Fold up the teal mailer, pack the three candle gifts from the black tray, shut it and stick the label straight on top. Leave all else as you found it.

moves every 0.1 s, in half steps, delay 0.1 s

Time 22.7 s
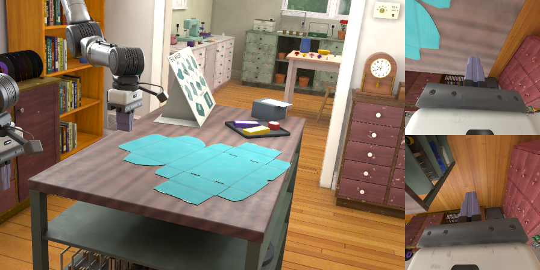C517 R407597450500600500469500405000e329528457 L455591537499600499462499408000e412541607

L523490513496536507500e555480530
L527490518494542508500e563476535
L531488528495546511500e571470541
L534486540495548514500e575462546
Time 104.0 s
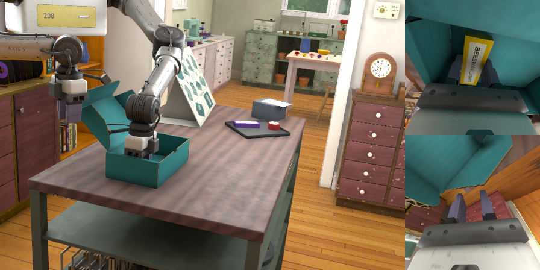C517 R418587534500600500570500429031e337538521 L465623541500600500532500595039e475543615

hold
hold
hold
L500494500
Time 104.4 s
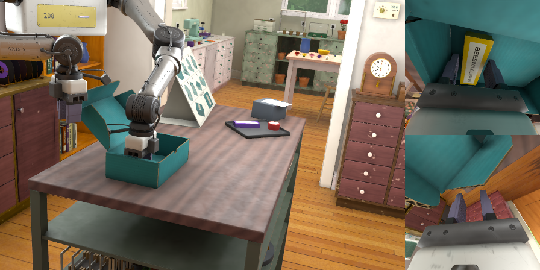C517 R418587534500600500570500429031e337538521 L465623541500600500532500595053e475543615

L500480500
L502440501500500500500
L504388505500496500500
L521380529500478500509e577426533
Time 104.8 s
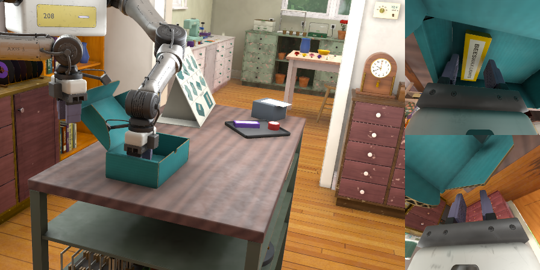C517 R418587534500600500570500429031e337538521 L465614542500600500532500595053e482536617

L547416566500446500500
L565460600502422501500
L572486611502412501500
L572498611502410501500
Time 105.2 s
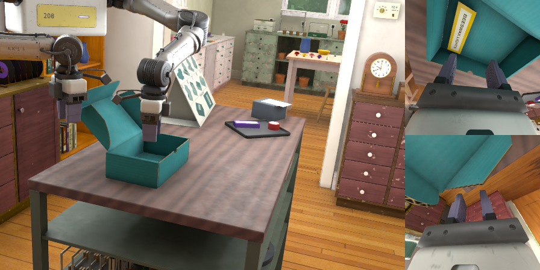C517 R418587534500600500570500429031e337538521 L475599556500600500491500600062e500528634

L573502610502410501500e564494609
L575502611500410500500e556490610
L573500610500410500500e547494613
L573500610502410501500e539492618
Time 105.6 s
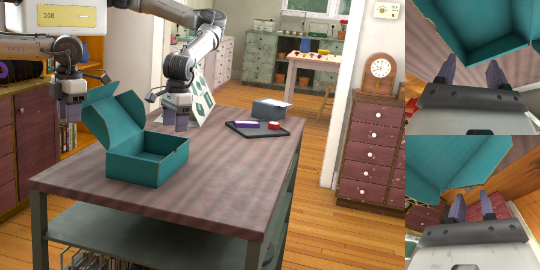C517 R418587534500600500570500429031e337538521 L492599583500600500425501566062e512527658

L572500609502412501500
L574500608500412500500
L573500607500412500500
L572502609500412500500
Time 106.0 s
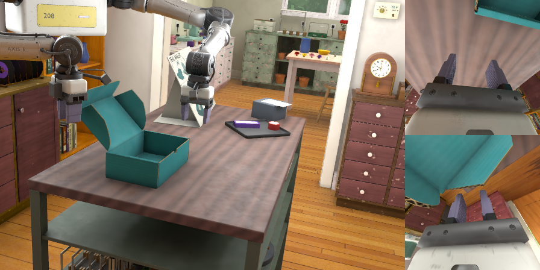C517 R418587534500600500570500429031e337538521 L507599606500600500400500507062e517525683

L573500607500412500500e500482604
L574500608502412501500
L574498608500412500500
L572502609500412500500
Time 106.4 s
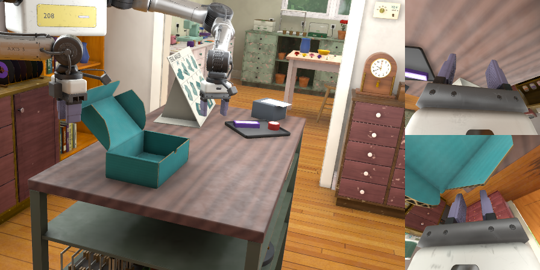C517 R418587534500600500570500429031e337538521 L521599626500600500412500452062e515521705

L572502609500412500500
L575502611500412500500
L578508613502414501500
L581522620502424501500
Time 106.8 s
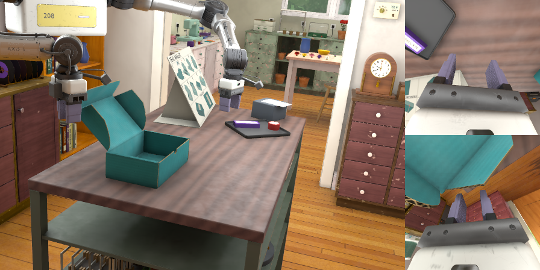C517 R418587534500600500570500429031e337538521 L536599650500600500459500409062e510518722

L581538620500438500500
L578546617501452498500
L571546606501460498500e495500511
L556536581501470498500
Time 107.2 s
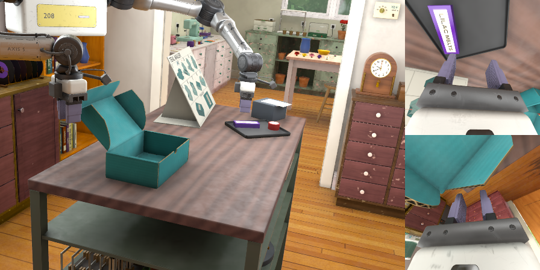C517 R418587534500600500570500429031e337538521 L554608678499600500506500400062e508517728

L536522551499482497500
L517512526500492500500
L506506509
L503502502
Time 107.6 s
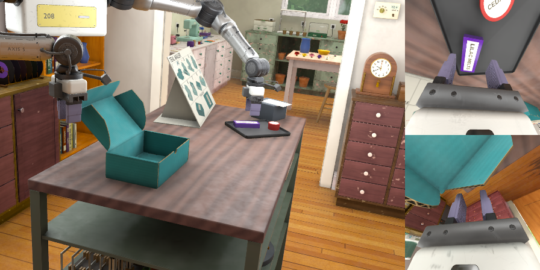C517 R418587534500600500570500429031e337538521 L559612686500600500515500401062e508518728

hold
hold
hold
L498532499
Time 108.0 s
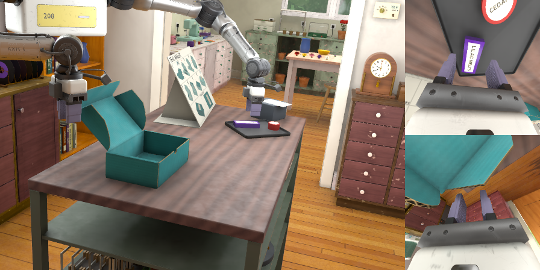C517 R418587534500600500570500429031e337538521 L560612686500600500514500401062e508518728

L498560499
L497556498
L498532499
L502516501
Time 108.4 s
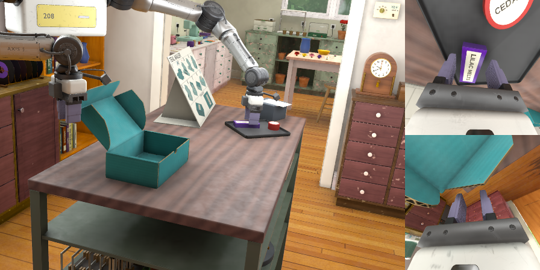C517 R418587534500600500570500429031e337538521 L559622686500600500514500401062e509523723

L502508501
hold
hold
L500500500500502500495
hold
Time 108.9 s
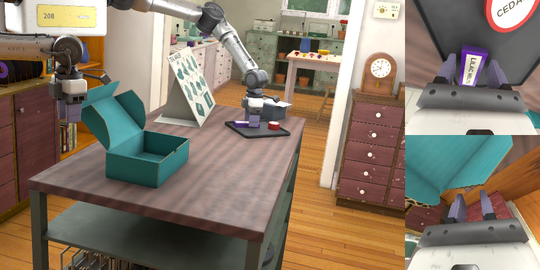C517 R418587534500600500570500429031e337538521 L559623686500600500514500401062e509524723

L500500500500500500500
L500500500500500500495
hold
L500500500500500500495
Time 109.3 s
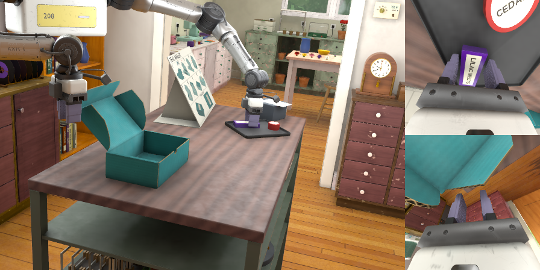C517 R418587534500600500570500429031e337538521 L559623686500600500514500401053e509524723

hold
L500500500500500500495
hold
L500500500500500500495
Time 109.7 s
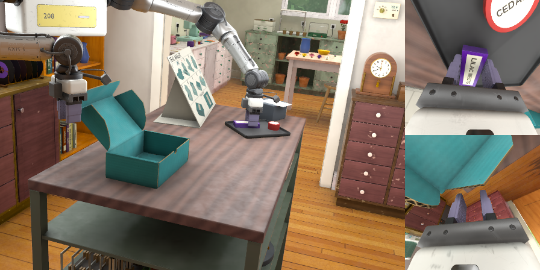C517 R418587534500600500570500429031e337538521 L559623686500600500514500401043e509524723

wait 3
L499500502500500500495
hold
L500500500
hold
L500498500
L500488500
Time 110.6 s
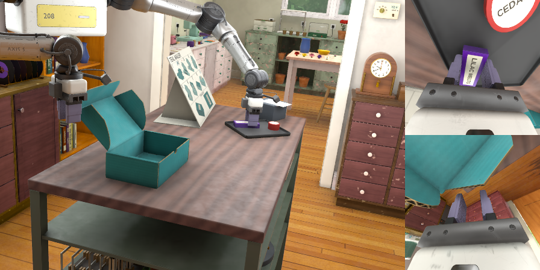C517 R418587534500600500570500429031e337538521 L559623686500600500514500401041e509524723

L498472496
L483438472500502500500
L463410444500506500500
L442418410500510500500
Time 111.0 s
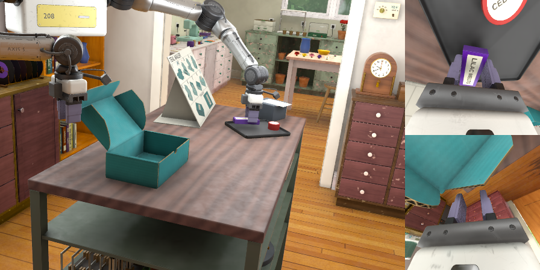C517 R418587534500600500570500429031e337538521 L557614682500600500512500401041e508518727

L425442386500514500500
L416458374500516500500e517498463
L416460371499516502500
L417468372499514502500
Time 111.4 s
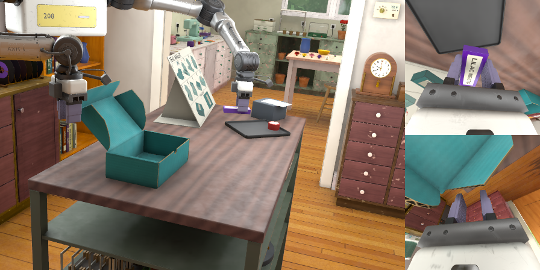C517 R418587534500600500570500429031e337538521 L541601658501600500502500400041e510517722

L415480373499514502500
L413490371500516500500
L413496371500516500500e521524394
L414500370500516500500e516522383
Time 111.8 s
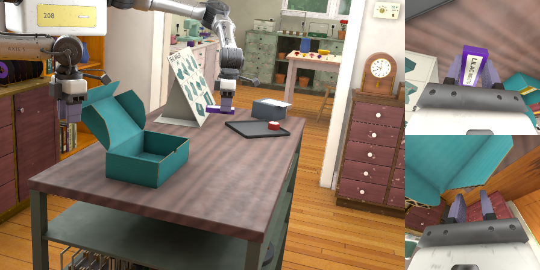C517 R418587534500600500570500429031e337538521 L521597627500600500490500401041e515522703

L414500370500514500500e508524377
L413500371499514502500e498526374
L414500370499514502500e489524370
L416502371500514500500e477526366
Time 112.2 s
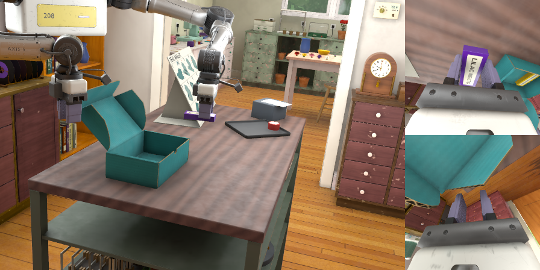C517 R418587534500600500570500429031e337538521 L505597603500600500481500402041e516527676

L416504371500512500500e465524366
L413506371500510500500e454522365
L415506373500508500500e444516368
L422506383498508499500e438514381
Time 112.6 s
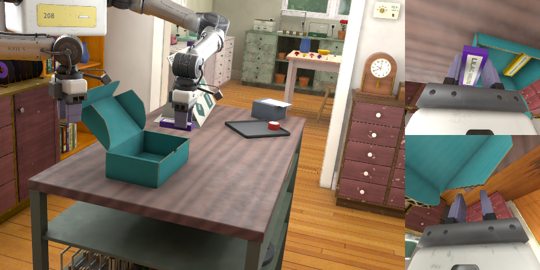C517 R418587534500600500570500429031e337538521 L487599575500600501472501404041e507532647

L431504398497508501500e439510401
L453502430
L475502462
L493502486500500500500
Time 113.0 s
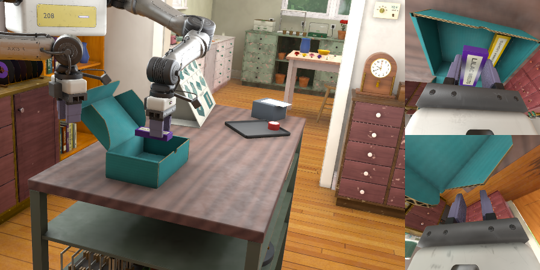C517 R418587533500600500570500429031e337538521 L475599556500600500468500405041e497533632

L498500496
hold
hold
hold
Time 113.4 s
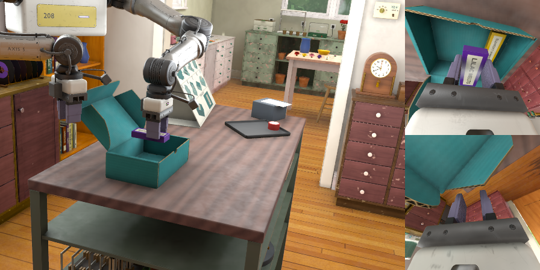C517 R418587534500600500570500429031e337538521 L474599555500600500468500405041e496534631

hold
L500526500
L502552501
L499566502
L500564500
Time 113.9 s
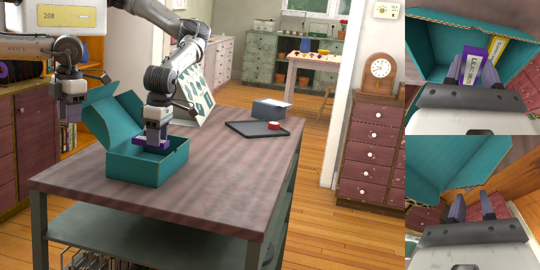C517 R418587534500600500570500429031e337538521 L474610555500600500468500405041e494538630

L503562499
L502560501
L499546502e484518494
L500532500
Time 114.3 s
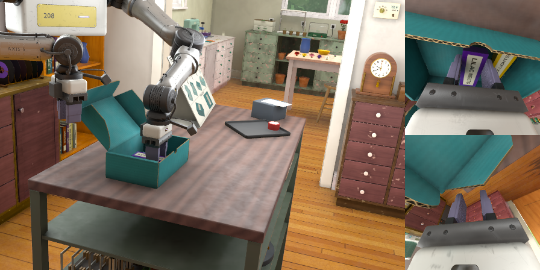C517 R418587534500600500570500429031e337538521 L475621555500600500468500405041e490545629

L503516499
L500508500
L500504500
hold
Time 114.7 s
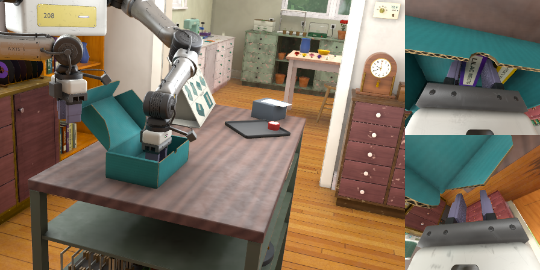C517 R418587534500600500570500429031e337538521 L475623555500600500468500405041e489546629

hold
L500500500500500500512
hold
hold
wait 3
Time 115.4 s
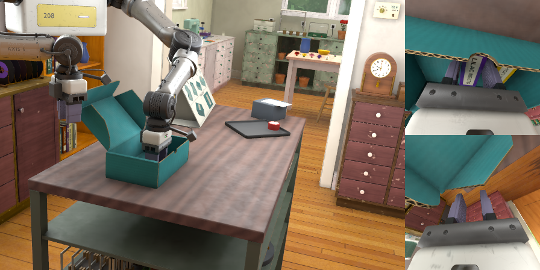C517 R418587534500600500570500429031e337538521 L475623555500600500468500405053e489546629

L500492500
L500480500
L502440501500502500500
L505388503
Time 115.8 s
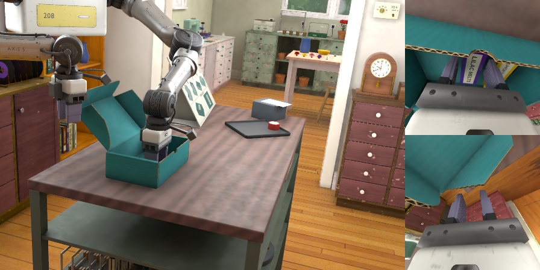C517 R418587534500600500570500429031e337538521 L474617555500600500468500405053e491543630

L529378529500512500513e564428538
L565416572500528500500
L592462610500540500500
L602488624502546501500
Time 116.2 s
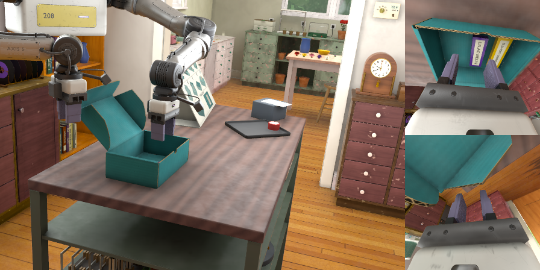C517 R418587533500600500570500429031e337538521 L486599568500600499452500412056e506532645

L603498623502548501500e557474623
L603500620500548500500e545470622
L605500624500548500500e534474624
L604502625503548499500e524476622
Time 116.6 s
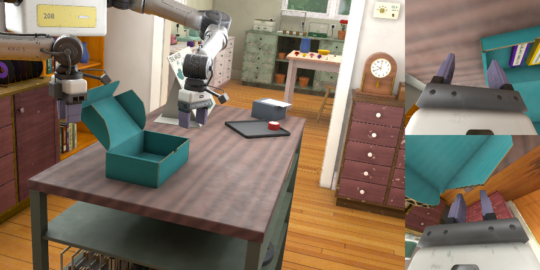C517 R418586533500600500570500429031e337538521 L508598594500600499424499435066e516526672

L603502623503548499500e514476611
L604500621500548500500e506478610
L606500622500548500500e499478601
L603502623500548500500e495480590
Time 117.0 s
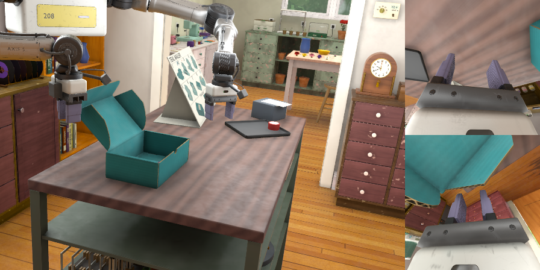C517 R418587534500600500570500429031e337538521 L530599621500600500406500465066e517521695

L601500621500548500500e490482583
L603500623500548500500e488486571
L604502621500548500500e488490557
L604506621501546498500e489494545
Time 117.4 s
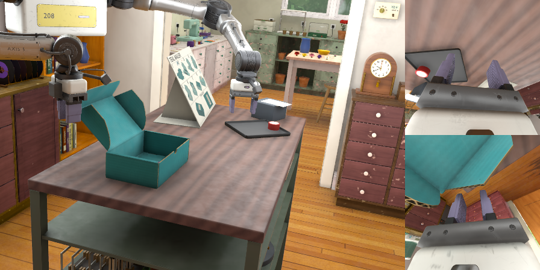C517 R418587534500600500570500429031e337538521 L551599647499600500400499499066e514518711

L601518619501540498500e491502528
L598536616500532500500e496514507
L593548609500524500500
L585550596501518498500
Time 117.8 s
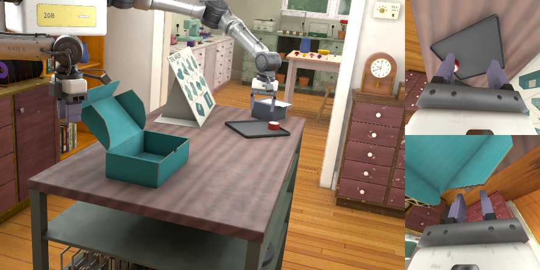C517 R418587534500600500570500429031e337538521 L570604670499600500402499521066e513521713

L565540575501514498500
L539524546501510498500
L520514521
L508506506
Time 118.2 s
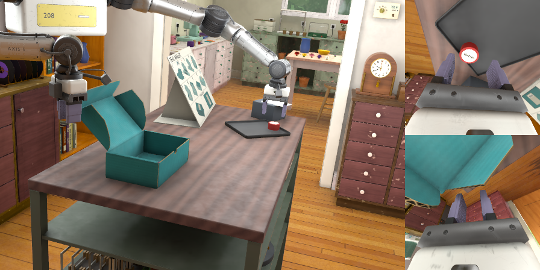C517 R418587534500600500570500429031e337538521 L582611685500600500405500530066e513527708

L503504499
hold
hold
hold
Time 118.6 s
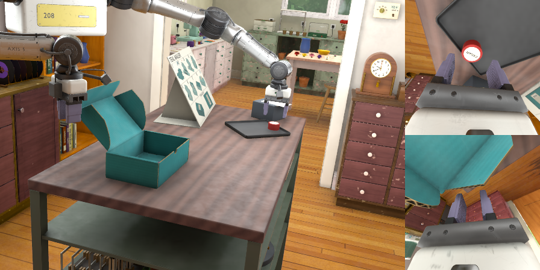C517 R418587534500600500570500429031e337538521 L582612685500600501405500530066e513528707

L501532496
L500560493
L497558491
L499534497
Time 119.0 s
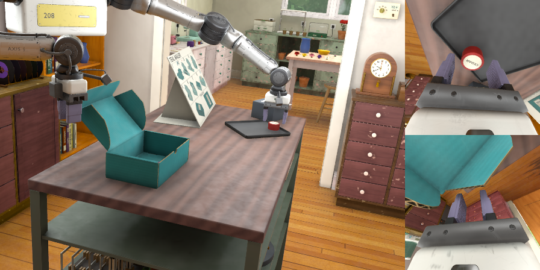C517 R418587533500600500570500429031e337538521 L582621683500600500405499530066e513535700

L503514502
L502506501
hold
hold
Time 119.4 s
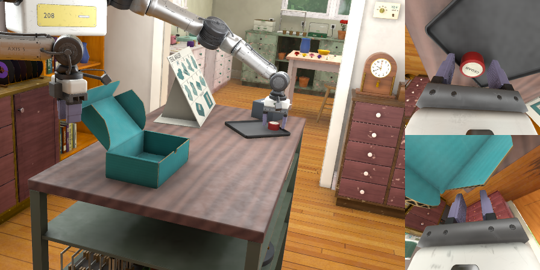C517 R418587534500600500570500429031e337538521 L582623684500600501405500530066e512537698

L500500500500500500495
hold
hold
hold
hold
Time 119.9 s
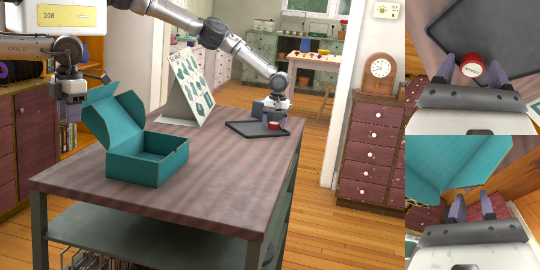C517 R418587534500600500570500429031e337538521 L582623684500600501405500530061e512537698

L500500500500500500495
hold
L500500500500500500495
hold
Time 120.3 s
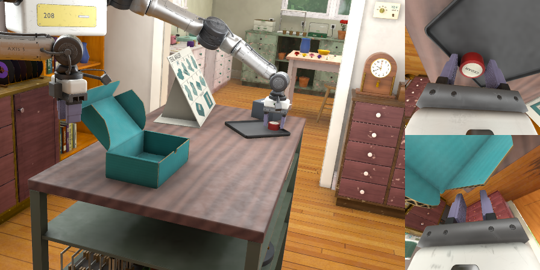C517 R418587534500600500570500429031e337538521 L582623684500600501405500530051e512537698

L500500500500500500495
hold
L500500500500500500495
hold
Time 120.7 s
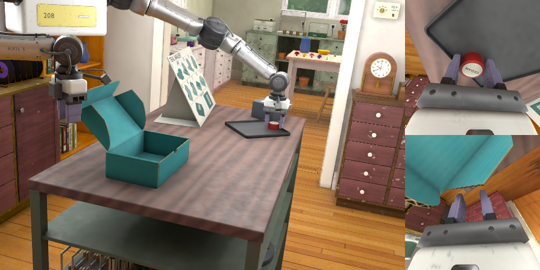C517 R418587534500600500570500429031e337538521 L582623684500600501405500530046e512537698

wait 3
L501488498
L498474496
L487448484
L470428470e509428566
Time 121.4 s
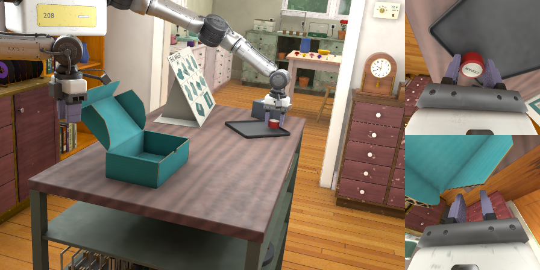C517 R418587534500600500570500429031e337538521 L580615681500600501405500530046e513531704

L453424451e501426563
L426440424499502502500e495446550
L406454400e497462529
L395460391
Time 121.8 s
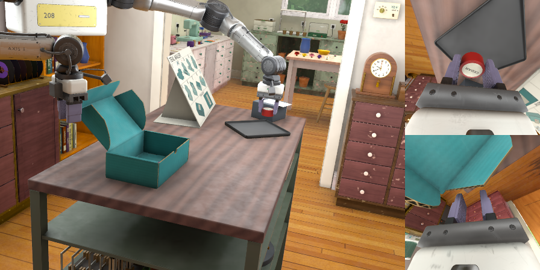C517 R418587534500600500570500429031e337537521 L567604667500600501405500531046e513519715

L397462392
L395470391
L395482388
L394492385e515506442
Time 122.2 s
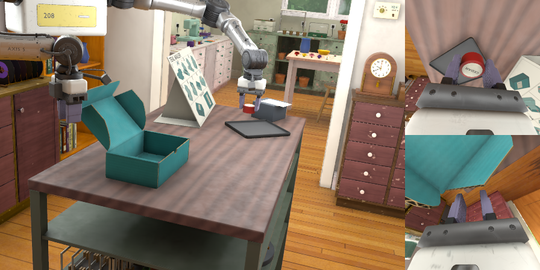C517 R418587534500600500570500429031e337538521 L542597641500600500405500531046e514518711

L395498388e515506431
L395498388e513512420
L394500390500502500500e509518412
L395500388e504520404
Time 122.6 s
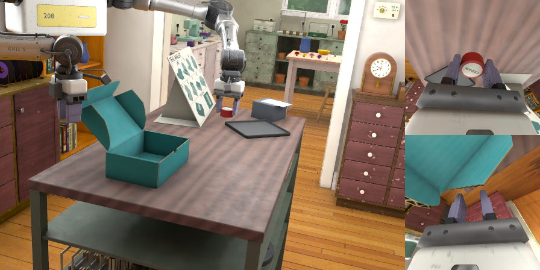C517 R418587534500600500570500429031e337538521 L523597620500600501405500531046e517520695

L396502389e499520398
L395502391e492522391
L395504391e483522385
L395506388e473522378
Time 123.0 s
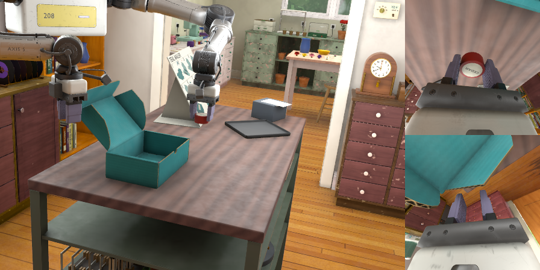C517 R418587534500600500570500429031e337538521 L501598596500600501405500531046e516525671

L397506392e466520383
L406506403e461520394
L426506421e462516417
L453504449e472510445
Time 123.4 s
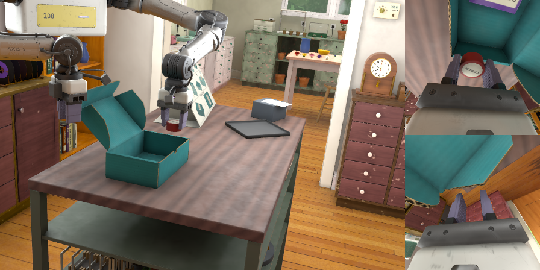C517 R418587533500600500570500429031e337538521 L480599573500600501405500532046e508529648

L476500474
L491500492
L497500498499502502500
hold
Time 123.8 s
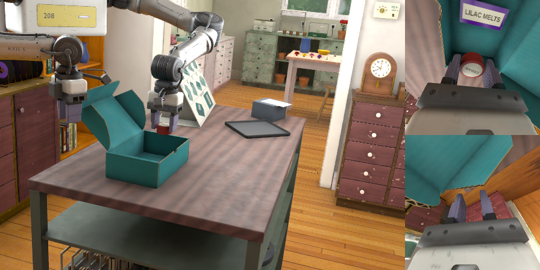C517 R418587534500600500570500429031e337538521 L478599571500600500405500532046e506530644

hold
L500526500
L500552500
L497564501
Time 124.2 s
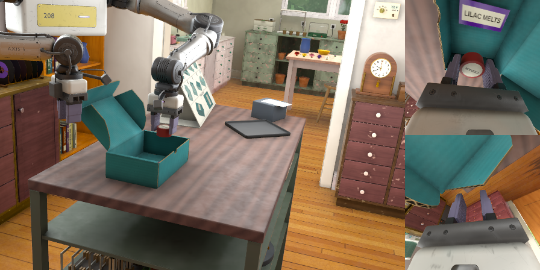C517 R418587534500600500570500429031e337538521 L478605571499600500405499532046e505533644

L500562500
L500562500
L500560500
L498548499e487520491
